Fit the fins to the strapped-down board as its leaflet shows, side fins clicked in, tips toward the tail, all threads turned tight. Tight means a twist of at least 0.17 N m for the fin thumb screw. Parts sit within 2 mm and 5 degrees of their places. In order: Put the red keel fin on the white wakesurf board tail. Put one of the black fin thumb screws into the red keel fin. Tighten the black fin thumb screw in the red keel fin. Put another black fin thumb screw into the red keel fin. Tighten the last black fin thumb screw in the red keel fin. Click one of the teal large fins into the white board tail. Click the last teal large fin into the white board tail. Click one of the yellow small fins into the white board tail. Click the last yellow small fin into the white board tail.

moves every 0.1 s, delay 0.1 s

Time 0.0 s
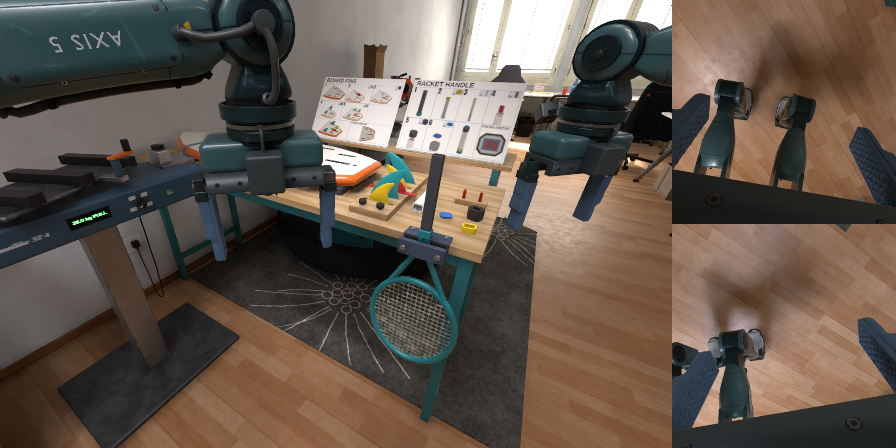C529 R582553346500600500597500523110e614505278 L486549321501600501597499522110e423507281 E487529

hold
R500498500 L500498500
R500492500e500492500 L500492500e500492500
R500484500e500484500 L500484500e500484500
R500478500e500479500 L500479500e500479500
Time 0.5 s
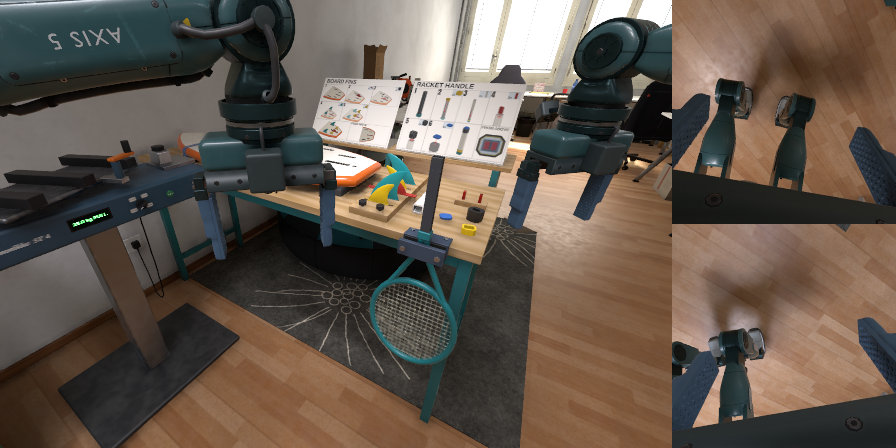C529 R582553345500600500597500523110e614506278 L486549321501600501597499522110e423508281 E487529

R500474500e499477500 L500475500e501478499
R500475500e499478500 L500475500e501478499
R500479500e500480500 L500479500e500480500
R500482500e500480500 L500481500e500480500
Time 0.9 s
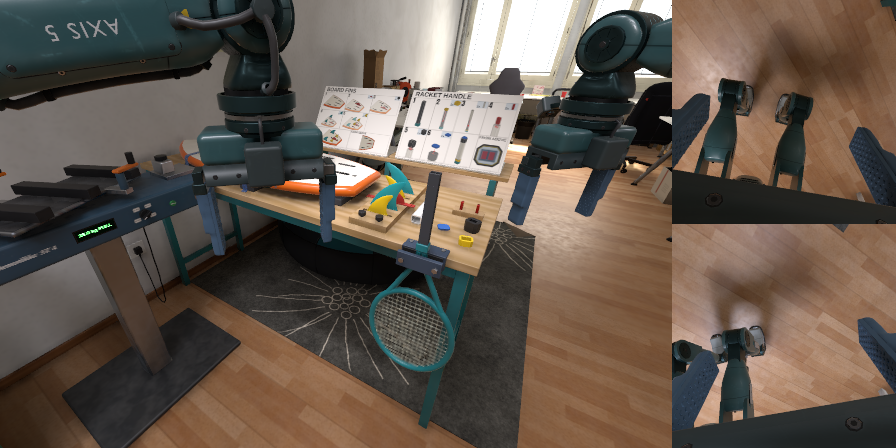C529 R582551346500600500597500523110e614504278 L486547321501600501597499522110e423506281 E487529

R500482500e500480500 L500481500e500481500
R500480500e500480500 L500481500e500481500
R500479500e500480500 L500480500e500480500
R500481500e500481500 L500481500e500480500
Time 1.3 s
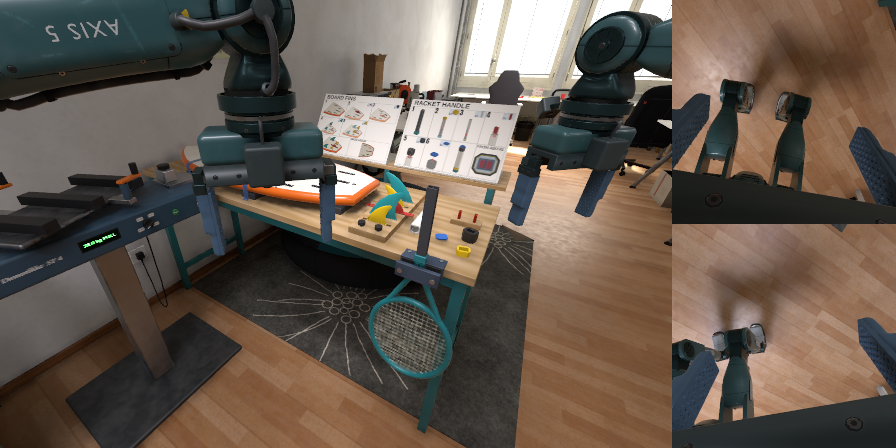C529 R582551346500600500597500523110e614504278 L486547321501600501597499522110e423506281 E487529

R500485500e501482500 L500484500e499482501
R500491500e502487500 L500491500e498487501
hold
hold
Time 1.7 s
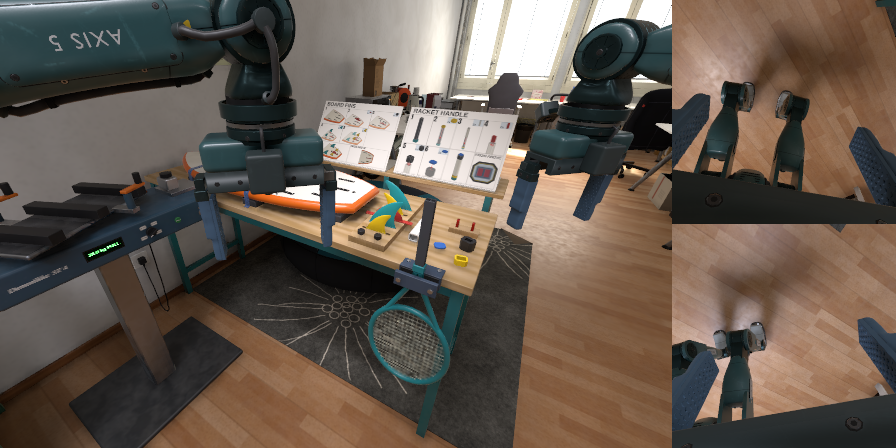C529 R582553346500600500597500523110e614505278 L486549321501600501597499522110e423507281 E487529

hold
hold
hold
hold
R500500500 B502502497
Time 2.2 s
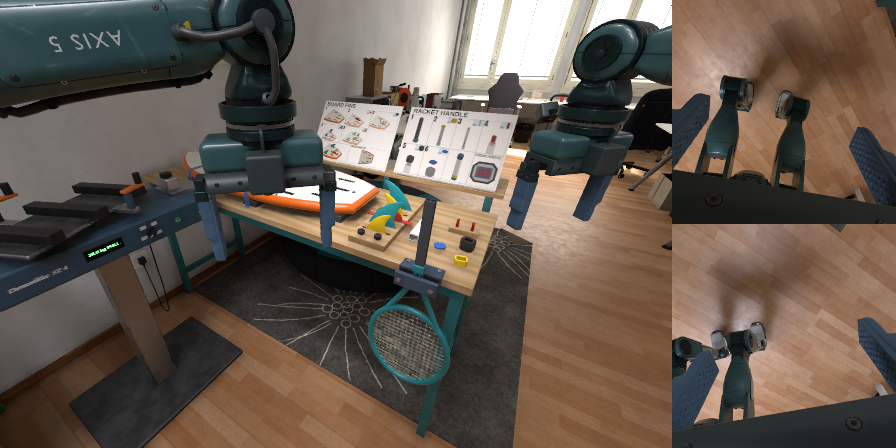C529 R582553346500600500597500523110e614505278 L486549321501600501597499522110e423507281 E487529

B504505493
B506507490
B508509488
B511511484
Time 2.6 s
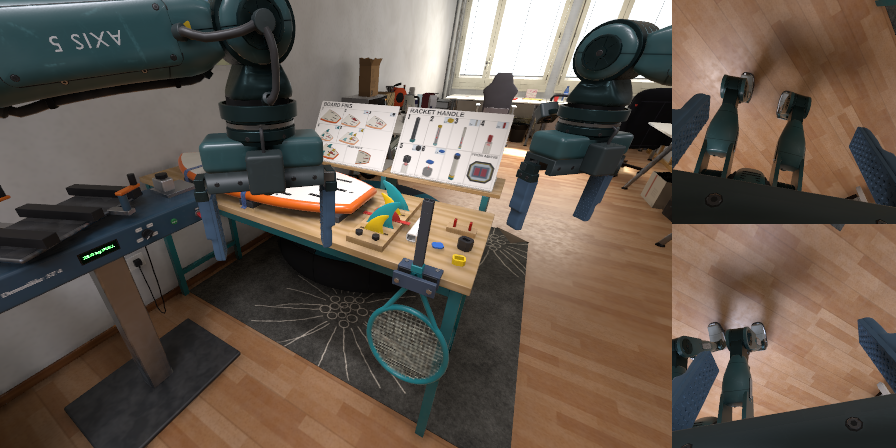C529 R582553346500600500597500523110e614505278 L486549321501600501597499522110e423507281 E487529

B513513481
B515516478
B516518475
B518519472
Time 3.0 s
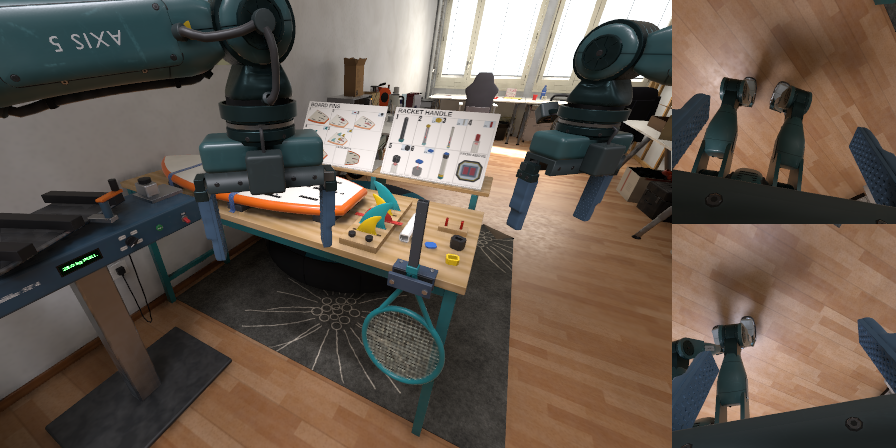C529 R582553346500600500597500523110e614505278 L486549321501600501597499522110e423507281 E487529

B520521469
B523523466
B524525464
B526527462
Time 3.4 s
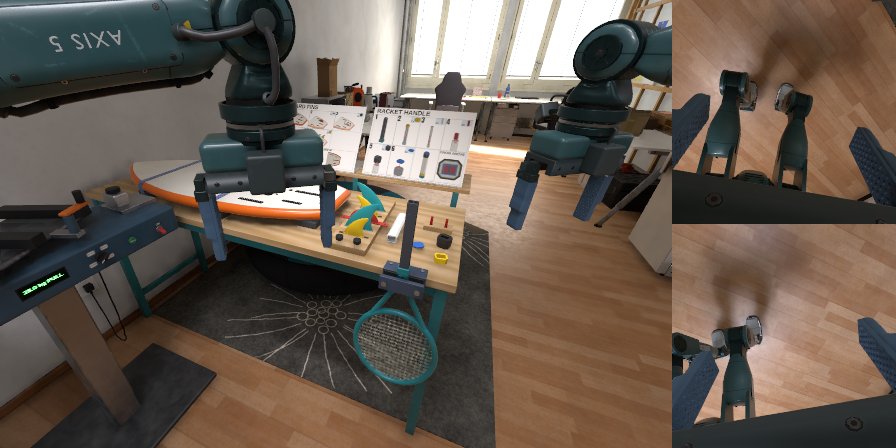C529 R582553346500600500597500523110e614505278 L486549321501600501597499522110e423507281 E487529

B527528460
B529529457
B530531454
B531532453
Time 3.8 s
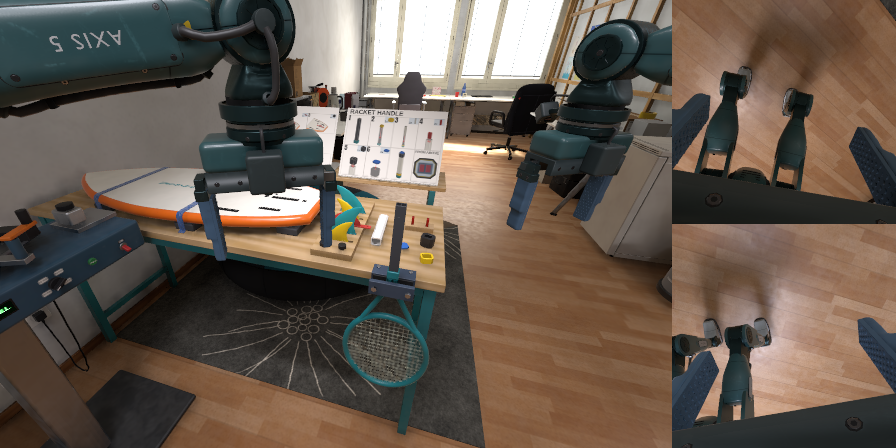C529 R582553346500600500597500523110e614505278 L486549321501600501597499522110e423507282 E487529

B533533451
B534534450
B535535449
B535536448
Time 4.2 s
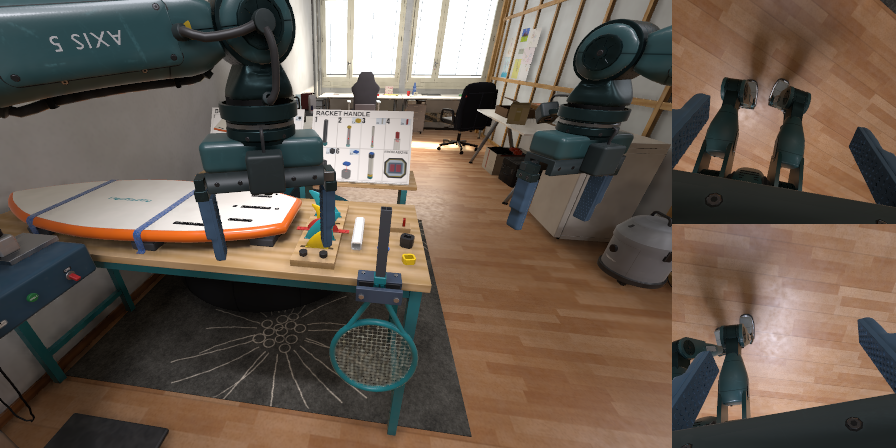C529 R582553346500600500597500523110e614505278 L486549321501600501597499522110e423507281 E487529

B536536447
B537536445
B538537444
B538538444
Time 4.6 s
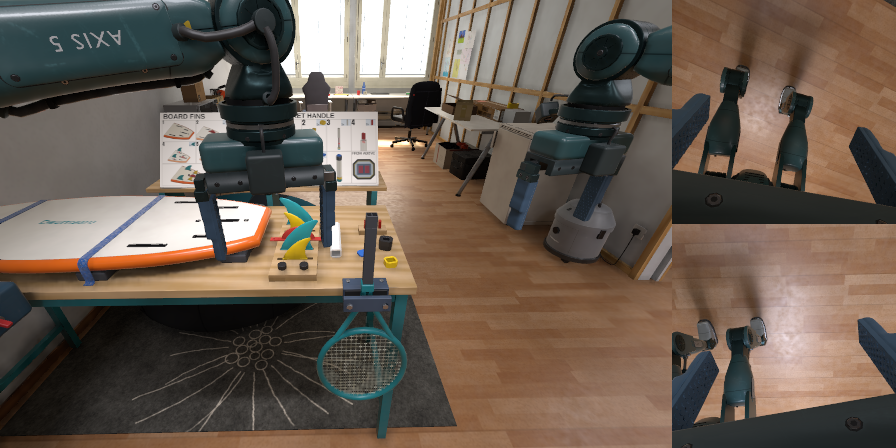C529 R582553346500600500597500523110e614505278 L486549321501600501597499522110e423507282 E487529

B538538444
B538538444
B538538444
B538538444
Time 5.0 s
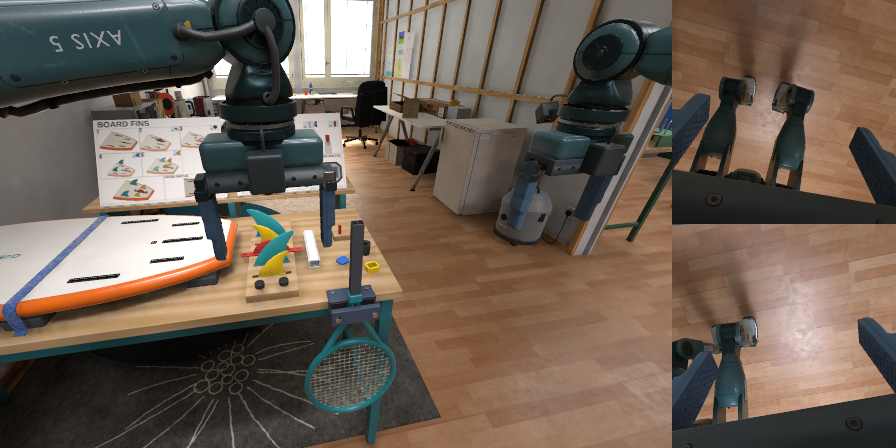C529 R582553346500600500597500523110e614505278 L486549321501600501597499522110e423507282 E487529

B537537445
B536537446
B536537446
B536536447
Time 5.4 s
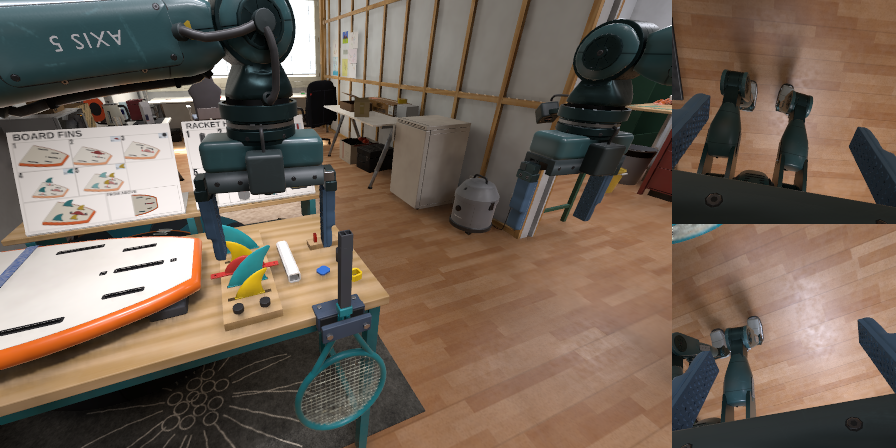C529 R582553346500600500597500523110e614505278 L486549321501600501597499522110e423507281 E487529

B535534449
B534534450
B532533452
B531532454
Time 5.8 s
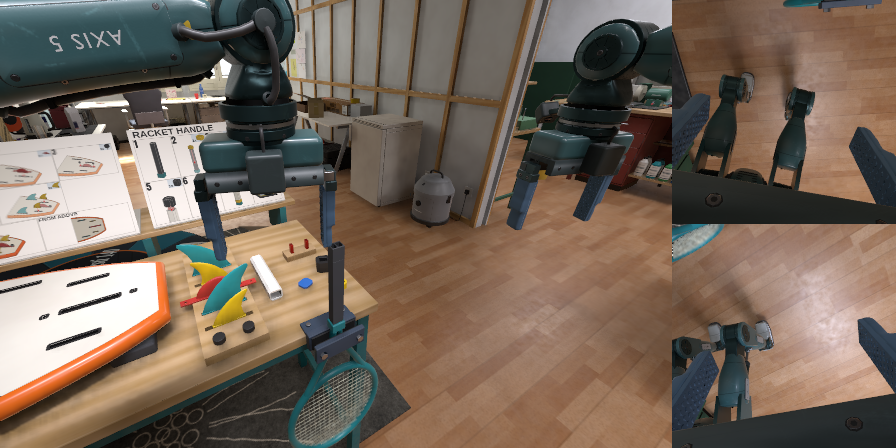C529 R582553346500600500597500523110e614505278 L486549321501600501597499522110e423507281 E487529

B530530455
B528528458
B527527460
B525526463
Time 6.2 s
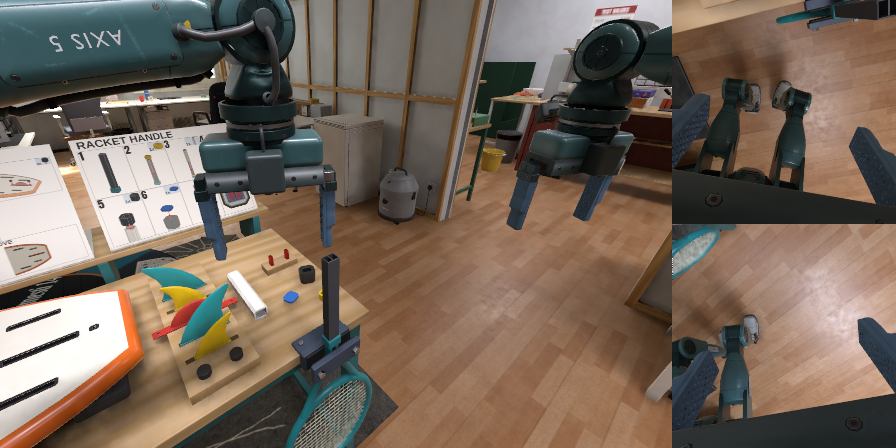C529 R582553346500600500597500523110e613505277 L486549321501600501597499522110e422507284 E487529

B523524465
B521523467
B519521470
B518519473
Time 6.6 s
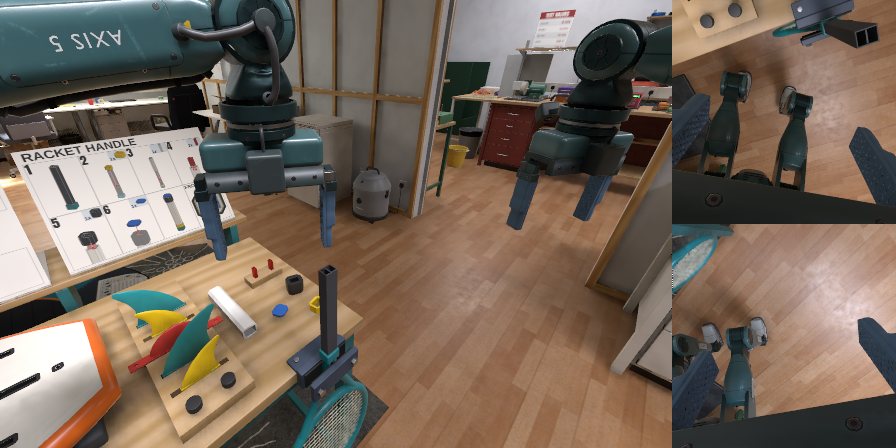C529 R582553346500600500597500523110e614505278 L486549321501600501597499522110e423507281 E487529

B516516476
B514515479
B512513482
B510511485
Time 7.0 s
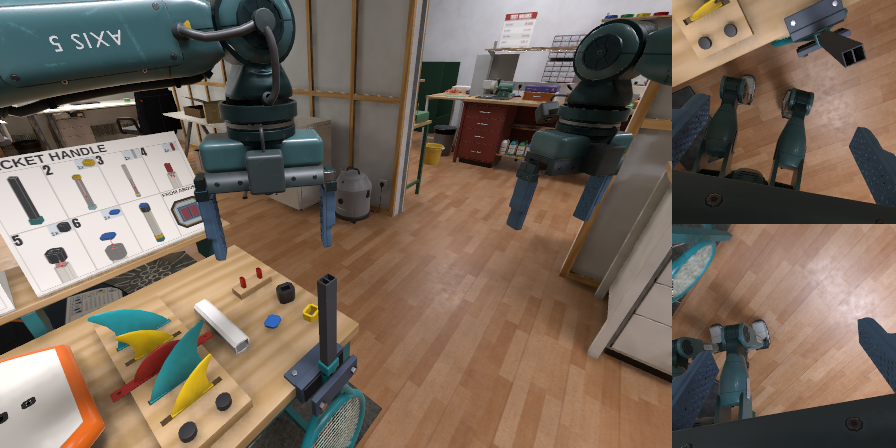C529 R582553345500600500597500523110e614505278 L486549321501600500597499522110e423507281 E487529

B508508488
B505505492
B503503495
hold
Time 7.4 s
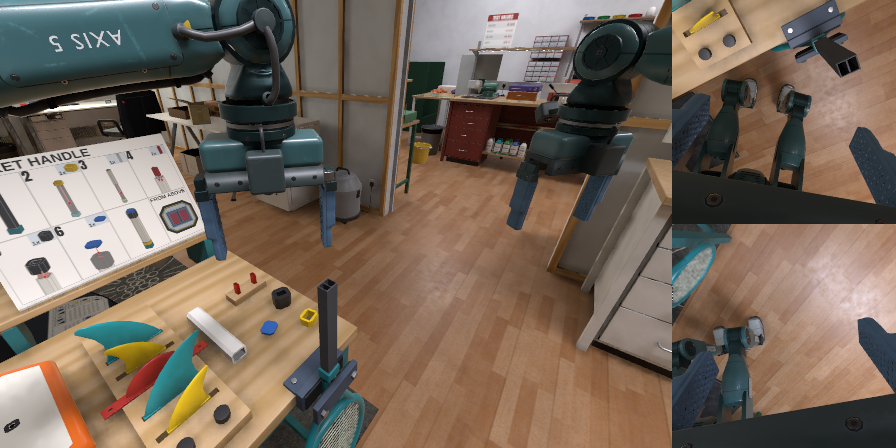C529 R582553346500600500597500523110e614505278 L486549321501600501597499522110e423507281 E487529

hold
hold
E502501
E517505
E546512
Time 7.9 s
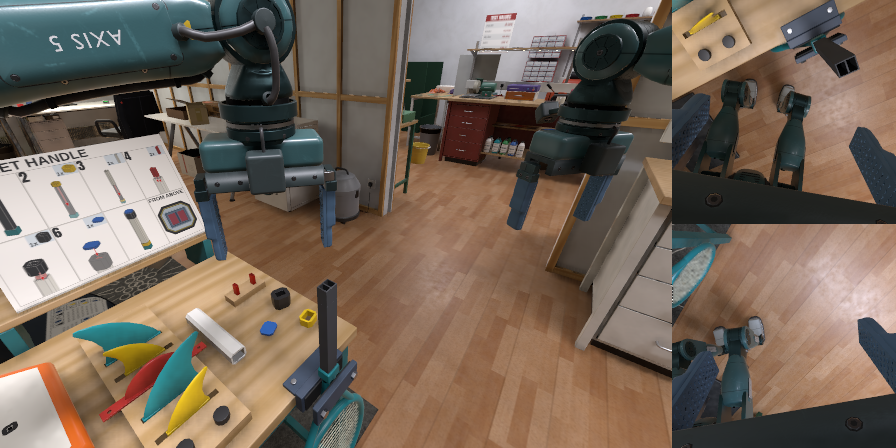C529 R583553345500600500597500523110e614505278 L486549321501600501598499522110e423507282 E487529

E580521
E610529
E628534
E630535
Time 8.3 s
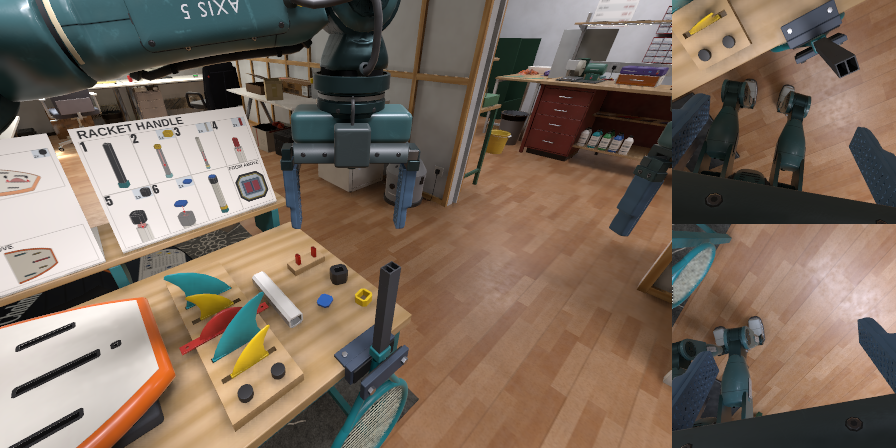C534 R613551318500600500600500495110e624503245 L513547323501600500600499494110e442505302 E504533

E618532
E592525
E556515
hold
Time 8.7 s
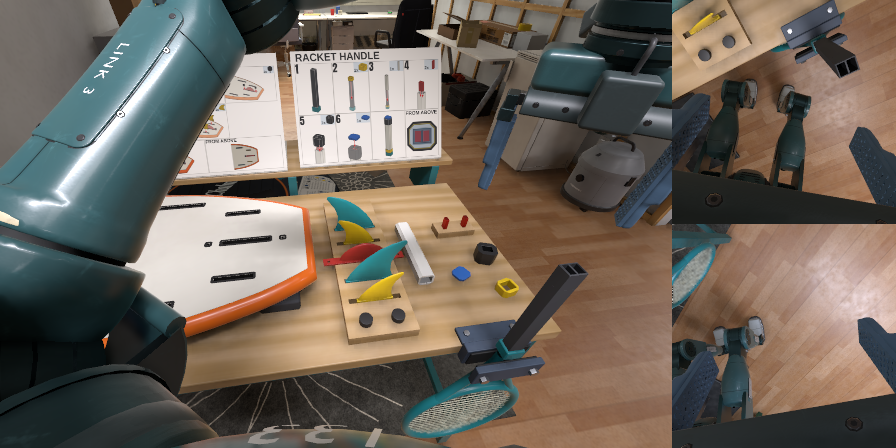C542 R644548252500600500584500445110e617500183 L560544306501600500583499445110e488502324 E534542

hold
hold
hold
hold
hold
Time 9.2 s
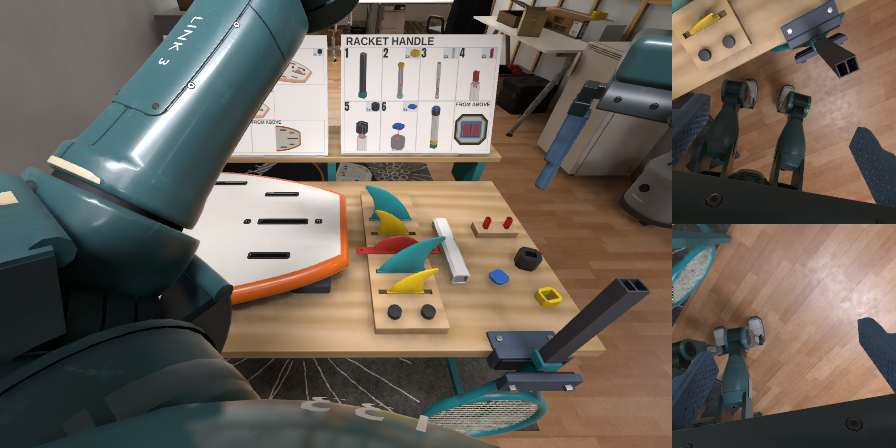C543 R646548239500600500578500438110e612499172 L567544300501600500578499437110e497501325 E539543

L496505507500492500460
L492511515500483500460
L487518523500473500460
L483522530500465500460
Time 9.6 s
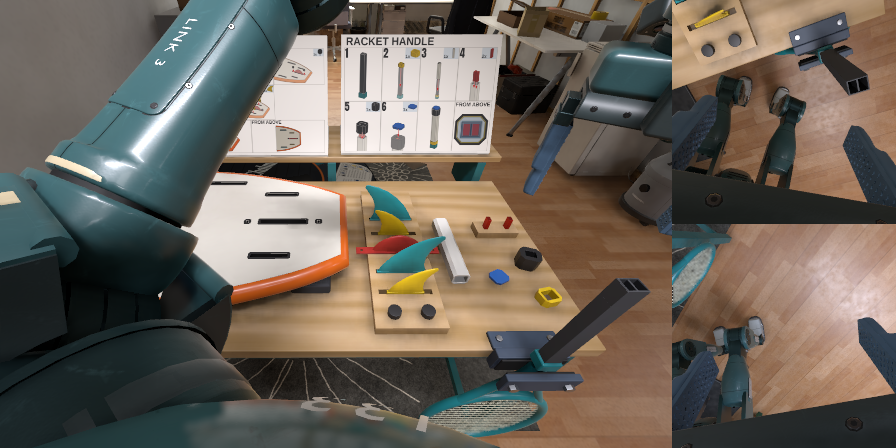C543 R646548239500600500578500438110e612499172 L565547305501600500588499452095e494502327 E539543

L481525534500461500460
L480526535500459500460e474505513
L480526535500459500460e475504511
L480526535500459500500e476506510
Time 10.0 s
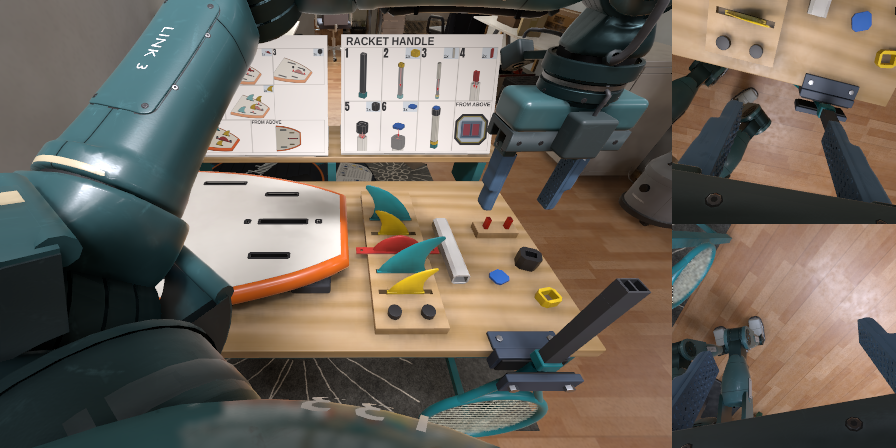C543 R646548239500600500578500438110e612499172 L556558320501600500599499510059e484505334 E539543

L480527536500458501500e478508509
L480526536500459501500e480509508
L480526536500458500500e480508507
L480526535501458500500
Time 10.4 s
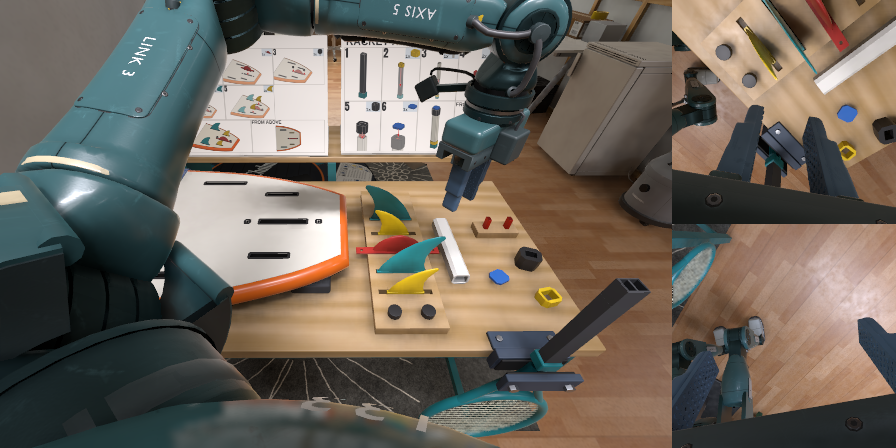C543 R646548239500600500578500438110e612499172 L547570336500600499574500567033e474508338 E539543

L479527536501458500500
L480527535501460500500
L483531530501465500500
L487533523500473501500
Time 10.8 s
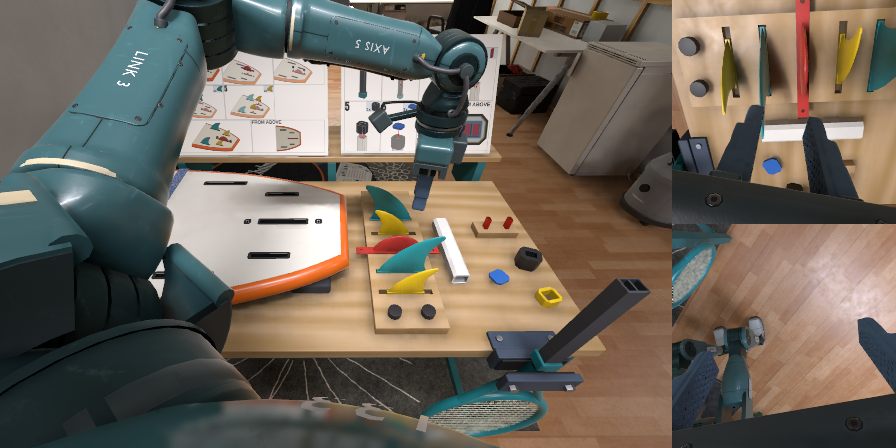C543 R646548239500600500578500438110e612499172 L539582351501600500520500598033e466513341 E539543

L492529514500484501500
L497521505
L500511500
L500503499501500500500
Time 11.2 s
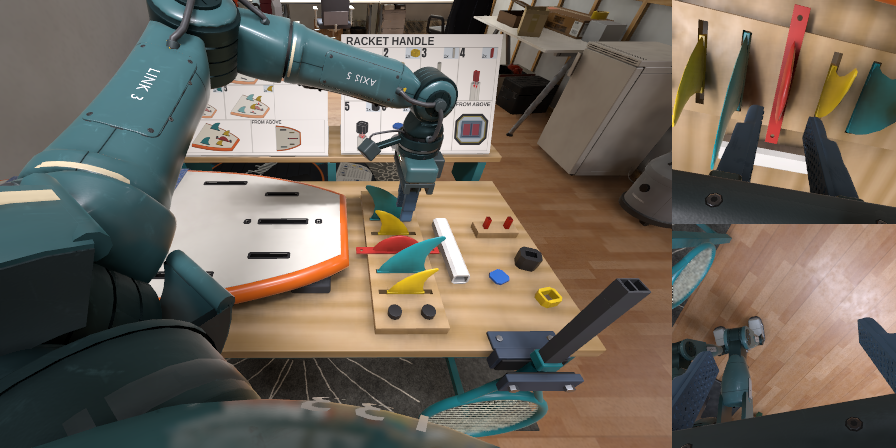C543 R646548239500600500578500438110e612499172 L536593356500600500500500600033e465518343 E539543

hold
hold
L502507501500500499500
L504516502500499499500e506504501
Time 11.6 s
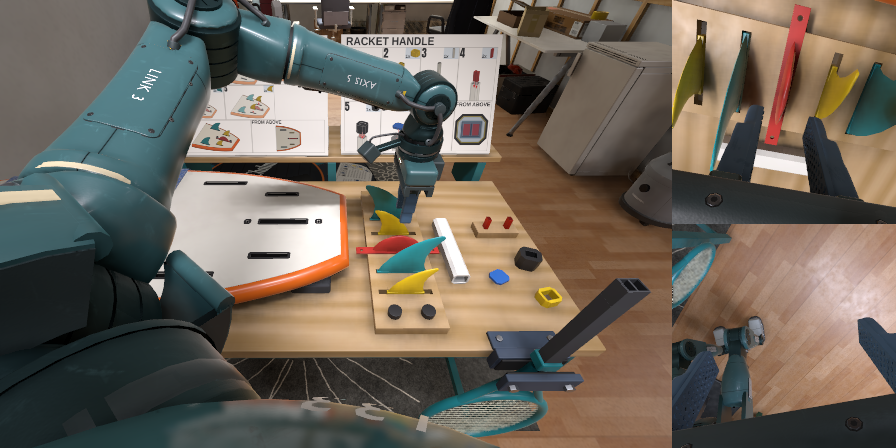C543 R646548239500600500578500438110e612499172 L536595356500600500500500600033e465519343 E539543

L503526502
L502532501
L500535500
L500533500
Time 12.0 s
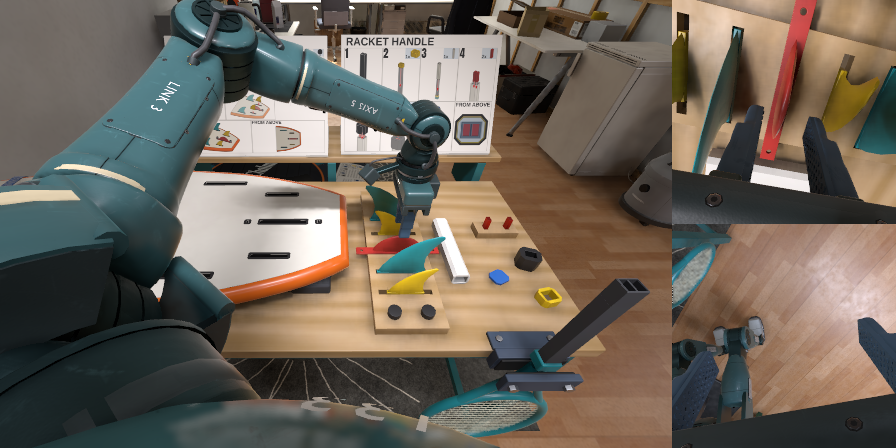C543 R646548239500600500578500438110e612499172 L537606357500600500499500600033e468523344 E539543

L500524500
L500515500
L500508500
hold
